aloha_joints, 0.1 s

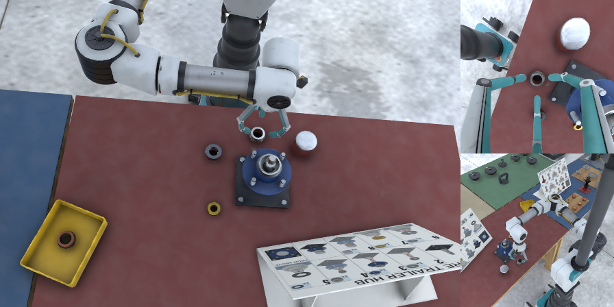R joints 96 11 -90 107 -90 90 -87, 363 106 64, 0 0 -100, 100 6 0, 56, tips 0 -35 199, 30 18 200, -30 17 199. Torso joints 284. Base. Camera 942 42 1116, -42 0 -91, -19 98 9
[1.670, 0.191, -1.569, 1.871, -1.567, 1.570, -1.525, 0.32, 0.000, -0.035, 0.199, 0.030, 0.018, 0.200, -0.030, 0.017, 0.199, 0.284, 0.000, 0.000, 0.000]

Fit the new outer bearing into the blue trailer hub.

[1.664, 0.192, -1.574, 1.870, -1.575, 1.565, -1.527, 0.32, 0.000, -0.035, 0.200, 0.030, 0.017, 0.200, -0.029, 0.017, 0.200, 0.284, 0.000, 0.000, 0.000]
